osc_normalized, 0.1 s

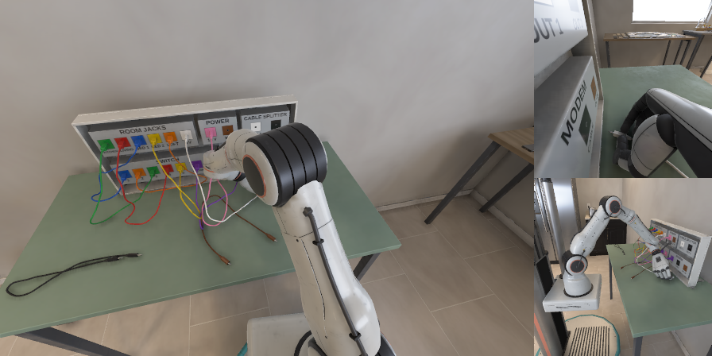R 677 87 -2, 53 -12 -84, -28 -96 -4, 0, tips 24 51 154, 26 78 156, 9 62 102, -14 57 91, -31 56 82. Base. Camera 23 149 660, 71 -7 -70, -10 -100 0

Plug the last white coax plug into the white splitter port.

[0.000, 0.000, 0.009, 0.000, 0.000, 0.000, 1.00, 0.000, 0.000, 0.000, 0.000, -0.006, -0.006, 0.000, 0.000, 0.000, 0.000, 0.006, -0.008, 0.000, 0.000, 0.000, 0.000, 0.000, 0.000]
